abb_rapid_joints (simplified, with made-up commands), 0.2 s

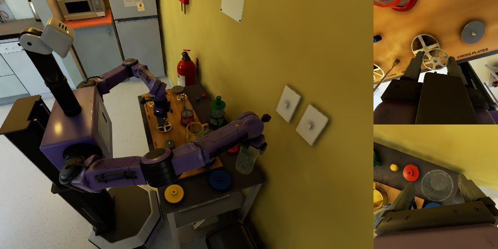R joints 112 28 58 52 104 73 -34, 726 -238 160, 36 22 -91, 50 -86 0, 94. L joints 90 45 96 122 -48 -117 87, 398 113 92, 0 1 -100, -49 -87 -1, 57. Torso joints 667. Base. Camera 321 -675 818, 19 69 -70, 96 -29 -3
T_ROB_R: MoveAbsJ [112.4,28.0,57.8,52.4,104.2,72.9,-34.3], v10, fine, tool0;
T_ROB_R: g_MoveTo 94.0;
T_ROB_L: MoveAbsJ [89.7,44.8,95.9,122.0,-47.7,-117.4,87.2], v10, fine, tool0;
T_ROB_L: g_MoveTo 57.5;
Set_torso [667.3];
Set_base [0.0,0.0,0.0];

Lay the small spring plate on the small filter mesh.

T_ROB_R: MoveAbsJ [112.5,28.0,57.8,52.4,104.2,73.0,-34.4], v10, fine, tool0;
T_ROB_L: MoveAbsJ [87.5,32.0,93.5,115.8,-53.5,-113.7,91.6], v300, fine, tool0;
T_ROB_L: g_MoveTo 54.4;
Set_torso [666.2];
